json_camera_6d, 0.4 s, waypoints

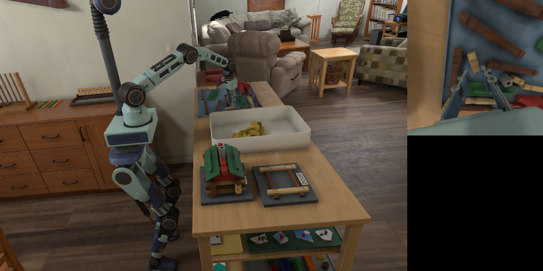R 194 -234 1827, 16 75 65, -53 -49 70, 33. Base. Camera 764, -9 -87 -49
{"arm": {"position": [0.194, -0.234, 1.827], "rotation": [-0.835, 0.452, -0.315, -0.527, -0.488, 0.696], "gripper": 0.033}, "base": [0.000, 0.000, 0.000]}

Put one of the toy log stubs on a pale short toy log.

{"arm": {"position": [0.200, -0.214, 1.848], "rotation": [-0.828, 0.463, -0.316, -0.536, -0.488, 0.689], "gripper": 0.033}, "base": [0.000, 0.000, 0.000]}
